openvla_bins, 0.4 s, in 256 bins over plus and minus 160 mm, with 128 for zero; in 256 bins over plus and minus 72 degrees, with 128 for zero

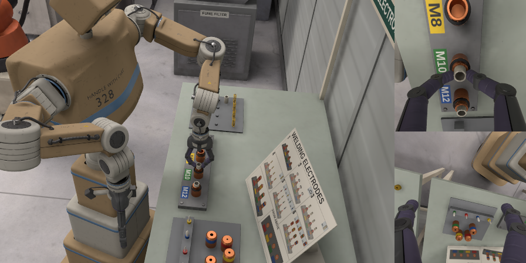R -202 244 1180, -3 75 66, -12 -66 74, 126, tips 0 -74 146, 0 74 147. L 7 124 1618, -3 75 67, 100 8 -5, 15, tips 0 16 145, 0 -16 146. Base. Camera 1245, 4 -75 -66

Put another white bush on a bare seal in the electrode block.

128 128 128 128 128 128 255 128 128 128 128 128 128 127 131 131 129 114 116 1 128 128 128 128 128 128 128 128 128
